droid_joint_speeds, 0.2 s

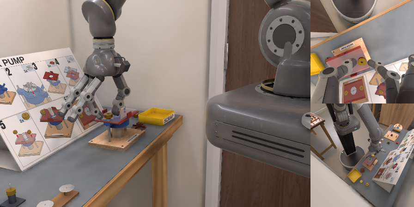R joints 4 28 18 112 -25 48 -78, 547 94 930, 0 0 -100, 6 100 0, 30, tips 0 -28 176, 30 124 157, 0 26 178, -30 125 157. Torso joints 768. Base. Camera -166 600 1192, 69 -67 -27, -70 -71 -1

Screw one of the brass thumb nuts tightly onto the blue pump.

[0.00, 0.00, 0.00, 0.00, 0.00, 0.00, 0.00, 0.84, 0.000, 0.018, -0.001, 0.000, 0.000, 0.000, 0.000, -0.023, 0.000, 0.000, 0.000, 0.000, 0.000, 0.000, 0.000, 0.00]
